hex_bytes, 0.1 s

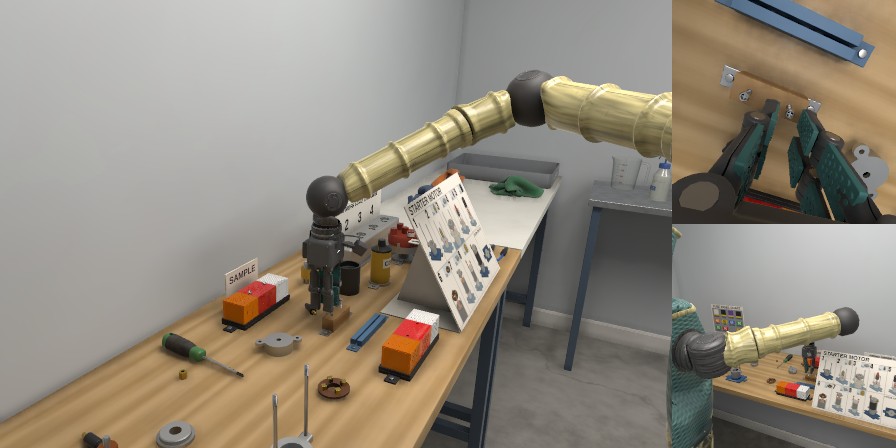R -10 510 1051, 0 100 0, -38 0 -92, 22. Camera 1435, 1 31 95, 100 -3 0

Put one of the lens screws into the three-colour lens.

804800808800800800CE9
